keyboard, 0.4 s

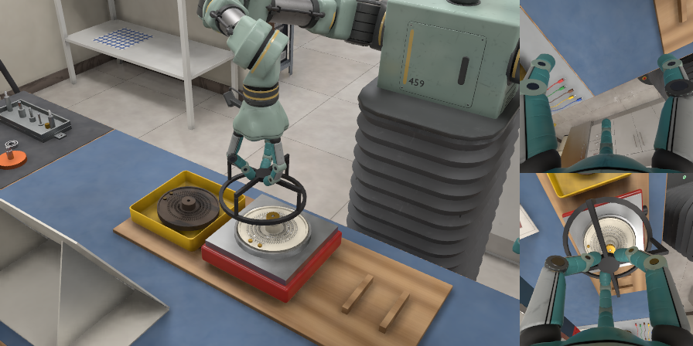R 1 581 860, 0 100 1, 99 0 15, 25, tips 0 -17 144, 20 10 145, -20 9 145. L 436 541 568, 0 100 0, -82 0 57, 142, tips 0 82 147, 71 -41 147, -71 -41 147. Base. Camera 779, 0 56 83, 100 0 0

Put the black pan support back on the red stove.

R> d8 f37 s6 x15
